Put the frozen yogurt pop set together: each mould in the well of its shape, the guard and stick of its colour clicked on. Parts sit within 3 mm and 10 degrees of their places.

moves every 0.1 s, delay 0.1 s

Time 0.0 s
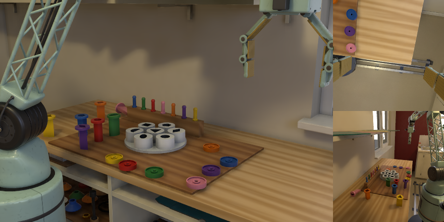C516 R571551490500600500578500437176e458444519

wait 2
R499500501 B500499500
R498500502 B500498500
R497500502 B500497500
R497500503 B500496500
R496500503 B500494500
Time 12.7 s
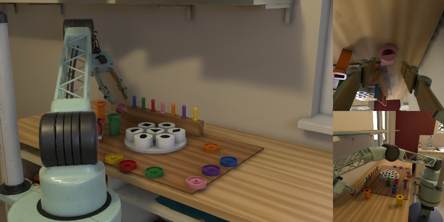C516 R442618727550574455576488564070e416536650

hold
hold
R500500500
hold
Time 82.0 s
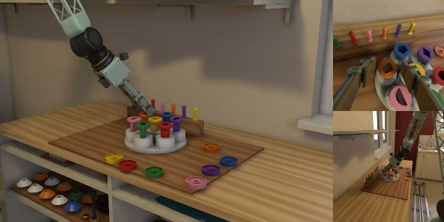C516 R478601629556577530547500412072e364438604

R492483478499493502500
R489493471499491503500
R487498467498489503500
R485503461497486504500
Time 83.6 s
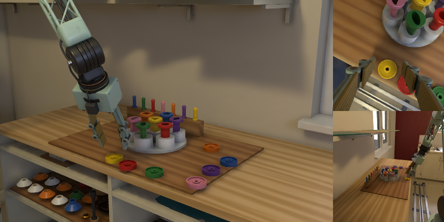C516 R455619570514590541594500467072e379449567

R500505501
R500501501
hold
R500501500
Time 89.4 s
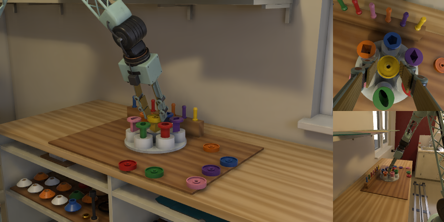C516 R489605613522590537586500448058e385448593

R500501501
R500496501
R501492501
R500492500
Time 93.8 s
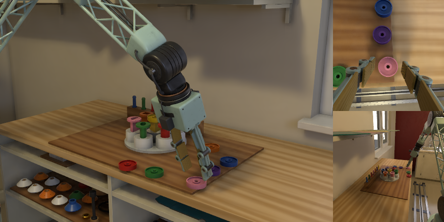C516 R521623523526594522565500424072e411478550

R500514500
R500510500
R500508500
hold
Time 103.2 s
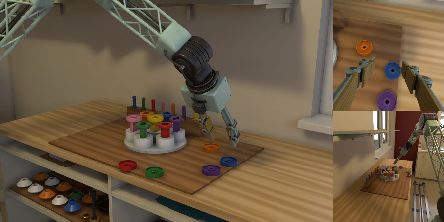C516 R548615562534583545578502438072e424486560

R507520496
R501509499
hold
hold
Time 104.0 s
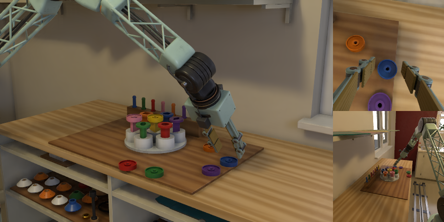C516 R550622561536582545577500437072e426490559

R500514500
R500511499
R500508499
hold
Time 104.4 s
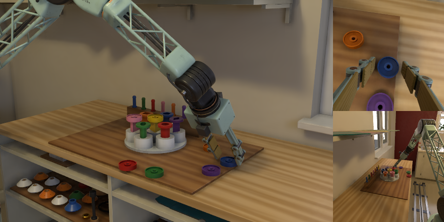C516 R550627561536582545577500437072e428492558

hold
hold
R500500500499500500475
hold
hold
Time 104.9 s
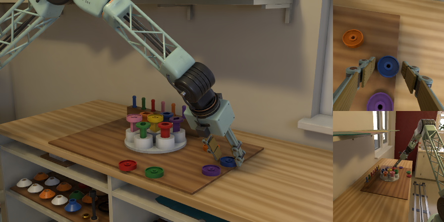C516 R550627561536582544577500437066e427492558

hold
hold
hold
R500497500500500500490
R500490501
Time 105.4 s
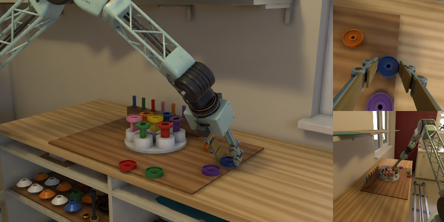C516 R550627561536582544577500437057e427492558

R497480505
R491469512500499500500
R484464521500498500500
R477466530500497501500
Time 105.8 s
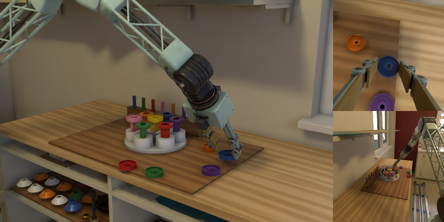C516 R548618564537582544577499437057e422483562

R473472537500496501500
R471477541501495501500
R469480542501494502500
R469483542501494502500
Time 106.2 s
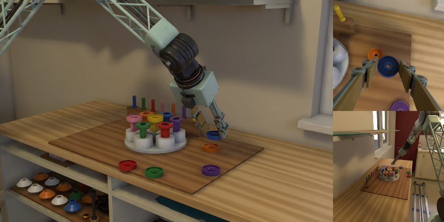C516 R536607579536582545580498440057e411470571

R469485542501494502500
R469485542501495502500
R469486543501495502500
R468485544501494502500
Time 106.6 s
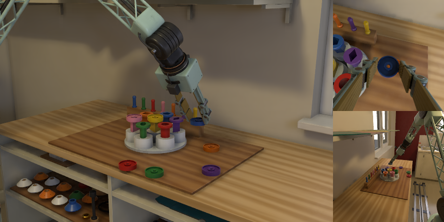C516 R524600596533582547583499445057e402460580

R469486543501494502500
R469487543501494502500
R468489543501495502500
R468491543501495501500
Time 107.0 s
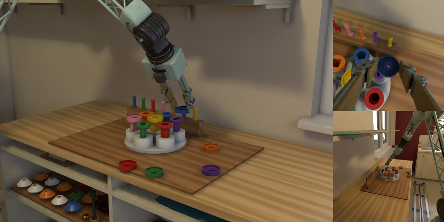C516 R510594613529582549587499450057e392452589

R472496538501496501500
R478503530
R488509518
R495514508
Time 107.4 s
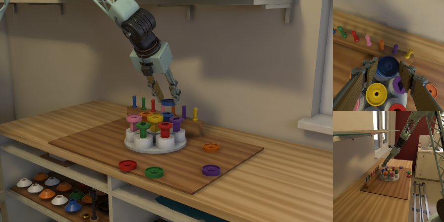C516 R500594627527582550588499453057e387449595

R499512502
R500507500
hold
hold
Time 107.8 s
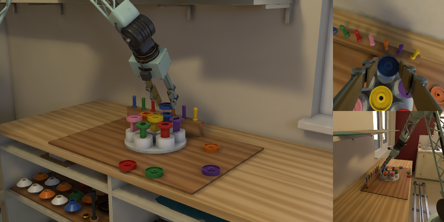C516 R499598628526582551589500454057e389450595

hold
R500505500499500500500
R500509500
R500512500
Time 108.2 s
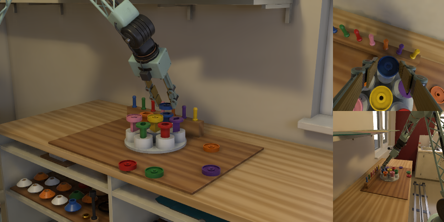C516 R499599628526582551589500454057e390451595

R500511500
R500509500
R500508500
R500506500
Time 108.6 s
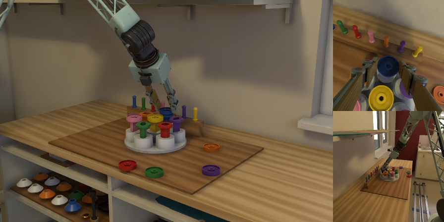C516 R499603628526582551589500454057e392452595

R500507500
R500507500
R500509500499500500500
R500512500
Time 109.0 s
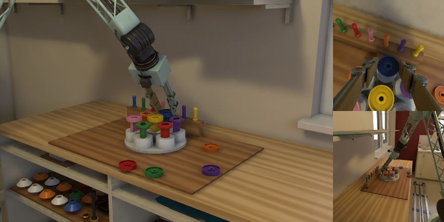C516 R499604628527582551589499454057e393452595

R500513500
hold
hold
R501507501
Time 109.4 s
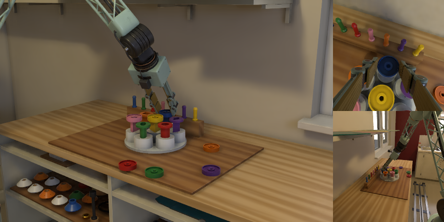C516 R499605628527581551589500454057e393453594

R501502501
R501497501
R501493500
R500493500
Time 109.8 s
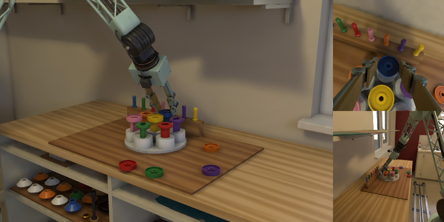C516 R499604628526582550589500454057e392452595

hold
hold
hold
R500504500
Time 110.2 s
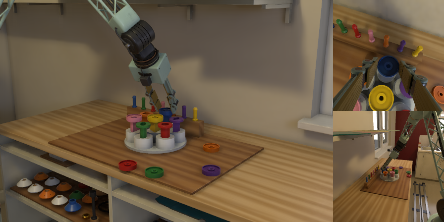C516 R499603628526582550589500454057e391452595

R500507500500500500510
R501506500500500500507
hold
hold
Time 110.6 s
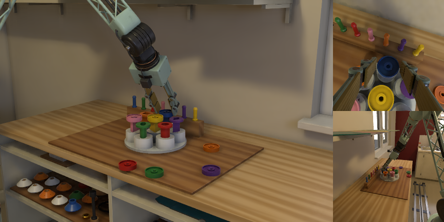C516 R499604628526582550589500454065e393452595

R500499500
R500493500
R500486499500500499507
R503479491
R507477481500501500500
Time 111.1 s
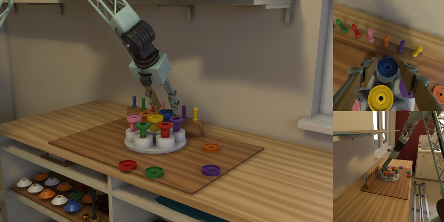C516 R499601628527582550589499454065e390451595

R513482467501502501500
R518491456501502501500
R521502449501503500500
R521508448500504500500
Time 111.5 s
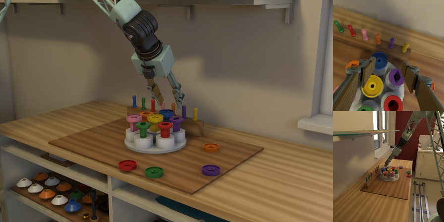C516 R505594613527582550588500452072e392452587

R520512450500504499500
R520513450500505499500
R520514449500505499500
R520514449499505500500
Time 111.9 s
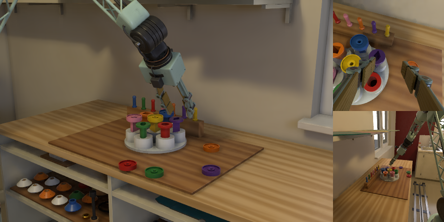C516 R514599592530582549585500447072e399459576

R521515449499505500500
R520515450499505499500
R520514449499505499500
R520515450499505499500
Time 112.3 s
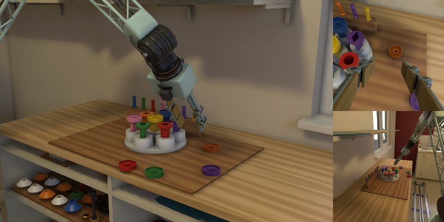C516 R522605572532582547582501443072e406467565

R520517450499505499500
R519519452500504499500
R518522457500504499500
R516525463
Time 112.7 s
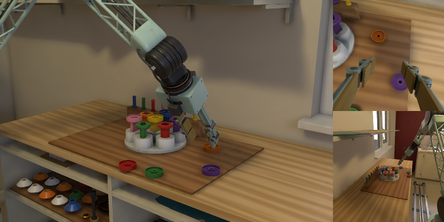C516 R530611552534582546579502439072e413478553

R510522478499502498500
R504517490
R500509499
hold
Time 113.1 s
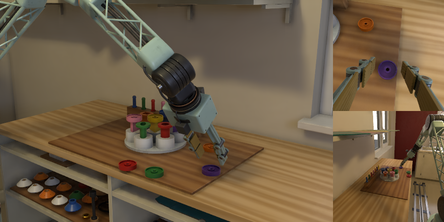C516 R533619543535581546578501437072e416484548

hold
hold
R500506501499500500500
R500512501
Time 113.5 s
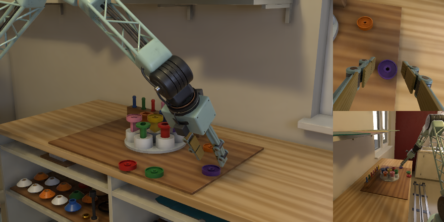C516 R533620543536582545578500437072e416484549

R501516501499501500500
R500515500
R500511500
R500508499
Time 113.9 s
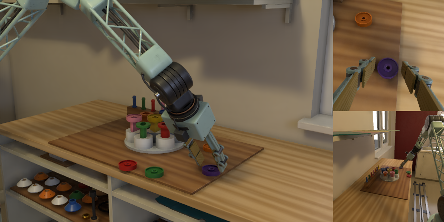C516 R533626544537582544577500436072e418486549

hold
hold
R500500500500500500475
R500500500
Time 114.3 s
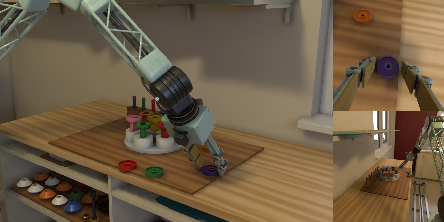C516 R533627544537582544577499436072e418486548

hold
hold
R500499500500500500490
R500494501500500500490
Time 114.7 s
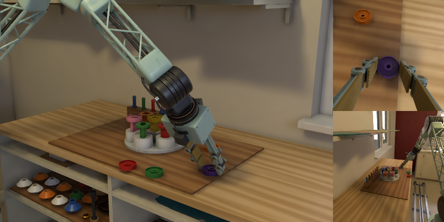C516 R533627544537582544577500436058e418486548

R499487503
R495478512
R491472523
R487470535
